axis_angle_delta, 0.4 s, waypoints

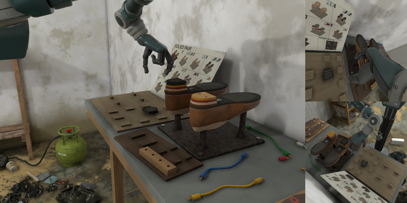R 536 -17 1023, 0 0 -100, 78 -63 0, 62, tips 15 8 125, 24 85 125, 6 85 125, -9 40 66, -21 39 60. Base. Camera 50 -860 1226, 46 83 -32, 87 -49 0

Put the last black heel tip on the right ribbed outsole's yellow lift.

position: 0.2 5.0 -7.0; rotation: 0.01 -0.01 -1.00 29.0; gripper: 6.2; thumb: 0.0 0.0 0.0; index: 0.0 0.0 0.0; middle: 0.0 0.0 0.0; ring: 0.0 0.0 0.0; little: 0.0 0.0 0.1
base: 0.0 0.0 0.0
